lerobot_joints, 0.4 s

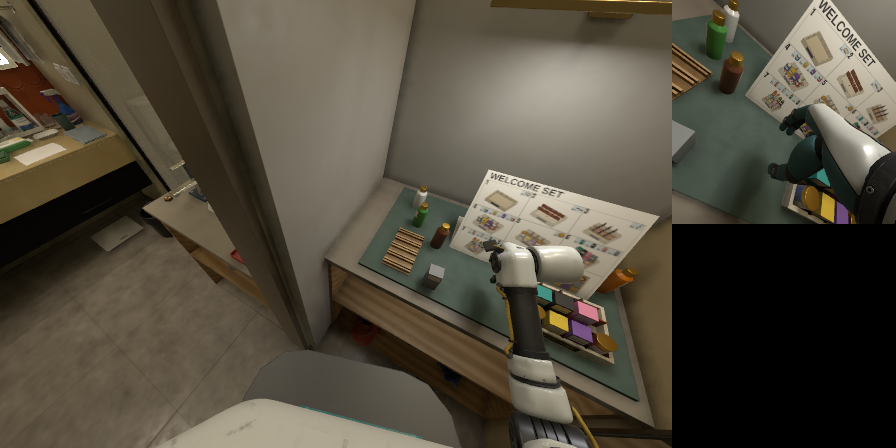R joints 10 25 106 12 -80 22, 488 -376 137, 0 0 -100, 96 -29 0, 56, tips 15 11 124, 23 82 125, 6 82 125, -10 40 66, -21 39 60. Torso joints 437. Base. Camera 70 11 718, 65 13 -75, 20 -98 0
{"j1.pos": 10.4, "j2.pos": 24.6, "j3.pos": 105.6, "j4.pos": 12.2, "j5.pos": -79.7, "j6.pos": 22.1, "grip.pos": 58, "thumb_x.pos": 14.6, "thumb_y.pos": 11.3, "thumb_z.pos": 124.4, "index_x.pos": 23.4, "index_y.pos": 82.3, "index_z.pos": 125.5, "middle_x.pos": 6.3, "middle_y.pos": 82.4, "middle_z.pos": 125.5, "ring_x.pos": -9.6, "ring_y.pos": 39.8, "ring_z.pos": 65.6, "little_x.pos": -21.3, "little_y.pos": 38.7, "little_z.pos": 59.7, "t1.pos": 437.0, "forward.pos": 0.0, "left.pos": 0.0, "turn_left.pos": 0.0}

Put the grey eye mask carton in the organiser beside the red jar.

{"j1.pos": 10.4, "j2.pos": 24.7, "j3.pos": 105.3, "j4.pos": 12.4, "j5.pos": -79.5, "j6.pos": 22.1, "grip.pos": 59, "thumb_x.pos": 14.7, "thumb_y.pos": 11.4, "thumb_z.pos": 124.4, "index_x.pos": 23.4, "index_y.pos": 82.3, "index_z.pos": 124.8, "middle_x.pos": 6.2, "middle_y.pos": 83.4, "middle_z.pos": 124.8, "ring_x.pos": -9.7, "ring_y.pos": 39.7, "ring_z.pos": 65.6, "little_x.pos": -21.1, "little_y.pos": 38.7, "little_z.pos": 59.8, "t1.pos": 437.0, "forward.pos": -20.6, "left.pos": 3.6, "turn_left.pos": 9.8}
